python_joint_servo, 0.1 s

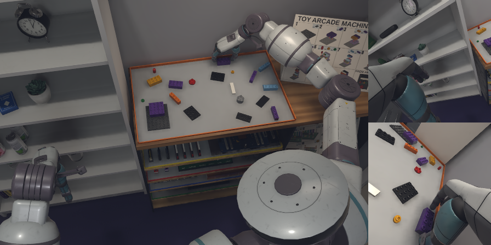R joints 120 49 -74 67 107 -68 -59, 930 -361 35, 18 -4 -98, 36 93 2, 43, tips 21 14 153, 21 102 154, 8 54 93. L joints 52 92 22 120 91 -90 31, 561 473 274, 0 0 -100, -100 0 0, 119, tips 21 14 152, 30 -130 154, 6 -130 154. Torso joints 268. Camera 28 340 1183, 49 -26 -83, -47 -88 0
right.servo_j([2.094, 0.862, -1.285, 1.161, 1.874, -1.191, -1.036])
right.gripper.move(0.043)
right.move_thumb(0.021, 0.014, 0.153)
right.move_index(0.021, 0.102, 0.154)
right.move_middle(0.008, 0.054, 0.093)
left.servo_j([0.903, 1.597, 0.391, 2.099, 1.596, -1.564, 0.539])
left.gripper.move(0.119)
left.move_thumb(0.021, 0.014, 0.152)
left.move_index(0.030, -0.130, 0.154)
left.move_middle(0.006, -0.130, 0.154)
torso.move(0.268)

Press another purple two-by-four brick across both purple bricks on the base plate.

right.servo_j([2.096, 0.864, -1.298, 1.162, 1.882, -1.180, -1.041])
right.move_middle(0.008, 0.055, 0.093)
left.servo_j([0.902, 1.596, 0.390, 2.100, 1.595, -1.564, 0.539])
